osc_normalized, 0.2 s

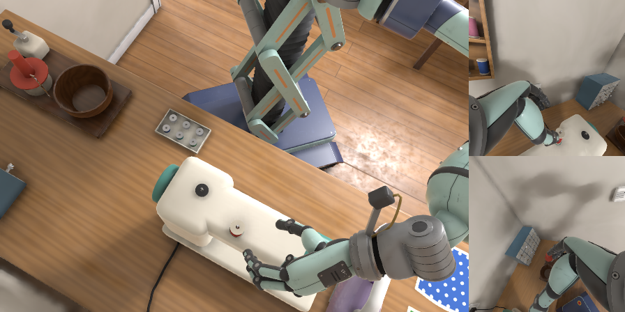R 363 -66 741, 19 73 -66, 75 -54 -37, 96, tips 15 -12 123, 21 106 124, 4 106 125, -13 107 122. L 300 591 399, 35 -59 -73, -87 -50 -2, 54, tips 15 -13 125, 24 -81 126, 6 -82 126, -10 -40 66. Camera 398 638 994, -14 -31 -94, -96 29 5

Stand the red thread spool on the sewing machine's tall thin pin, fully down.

done
